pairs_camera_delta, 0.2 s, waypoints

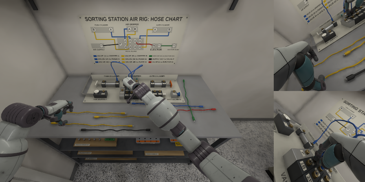R -70 -34 870, -7 20 98, -57 -81 12, 0, tips 21 55 151, 36 57 152, 8 63 153. L -417 154 660, 0 67 75, -1 75 -67, 35, tips 23 -20 140, 23 -96 141, 9 -54 93. Base. Head 0 45. Camera 665, 0 -71 -71

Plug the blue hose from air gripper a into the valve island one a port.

R: position x=+0 y=+4 z=+9 rotation rx=-0.2 ry=+0.4 rz=-0.2 thumb thumb_x=+6 thumb_y=+31 thumb_z=-16 index index_x=-6 index_y=-10 index_z=-5 middle middle_x=-1 middle_y=-16 middle_z=-9 | L: position x=+0 y=+0 z=+2 rotation rx=-0.2 ry=+0.0 rz=+0.0 thumb thumb_x=+0 thumb_y=+0 thumb_z=+0 index index_x=+0 index_y=+0 index_z=+0 middle middle_x=+0 middle_y=+0 middle_z=+0 | base forward=+0 left=+0 turn_left=+0.0
